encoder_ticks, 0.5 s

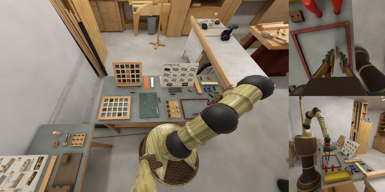R joints 68 39 34 79 0 28 40, 256 -562 922, 0 0 -100, -95 31 0, 17. Torso joints 416. Base. Camera 39 168 1892, 49 -10 -87, -22 -98 0
2822,2495,2430,2945,2044,2366,2506,17,416,0,0,2048

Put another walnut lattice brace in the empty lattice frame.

2813,2526,2446,2934,2044,2330,2515,17,416,0,0,2048
